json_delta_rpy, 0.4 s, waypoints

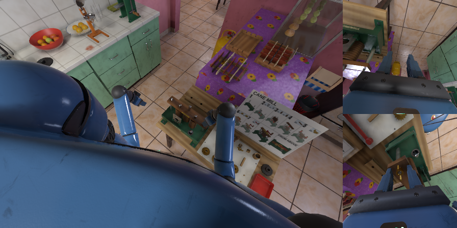R 454 -50 1023, 11 16 -98, -82 57 0, 39. L 421 396 1014, 41 -11 -90, 26 97 0, 41. Base. Camera 88 26 1731, 41 19 -89, 41 -91 0

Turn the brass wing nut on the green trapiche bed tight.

{"right": {"position": {"x": 0.3, "y": 0.1, "z": 0.7}, "rotation": {"roll": 0.1, "pitch": 0.0, "yaw": 0.0}, "grip": 0.49}, "left": {"position": {"x": 0.0, "y": -0.1, "z": 0.1}}, "base": {"forward": 0.0, "left": -0.2, "turn_left": 0.0}}
